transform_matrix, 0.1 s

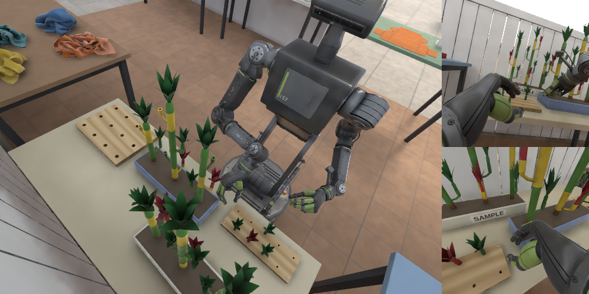R 449 20 66, 38 41 -83, 74 -67 0, 28, tips 15 25 124, 24 69 125, 7 69 126, -10 40 66, -21 39 60. L 269 214 74, 57 -74 -35, -76 -32 -56, 28, tips 14 -25 125, 24 -68 125, 6 -69 125, -10 -41 66, -21 -40 59. Base. Camera 813 142 872, -53 -31 -79, -64 76 13
right matrix: 0.557 0.740 0.377 0.449 0.617 -0.672 0.409 0.020 0.556 0.005 -0.831 0.066; gripper: 0.028; thumb: 0.015 0.025 0.124; index: 0.024 0.069 0.125; middle: 0.007 0.069 0.126; ring: -0.010 0.040 0.066; little: -0.021 0.039 0.060
left matrix: -0.305 -0.763 0.570 0.269 -0.584 -0.323 -0.744 0.214 0.752 -0.560 -0.347 0.074; gripper: 0.028; thumb: 0.014 -0.025 0.125; index: 0.024 -0.068 0.125; middle: 0.006 -0.069 0.125; ring: -0.010 -0.041 0.066; little: -0.021 -0.040 0.059
base: 0.000 0.000 0.000

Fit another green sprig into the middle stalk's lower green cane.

right matrix: 0.535 0.765 0.357 0.468 0.633 -0.644 0.430 0.057 0.559 -0.004 -0.829 0.045; index: 0.024 0.070 0.125; little: -0.021 0.039 0.059
left matrix: -0.306 -0.763 0.570 0.269 -0.583 -0.323 -0.745 0.214 0.753 -0.560 -0.346 0.074; thumb: 0.015 -0.025 0.124; little: -0.021 -0.039 0.059
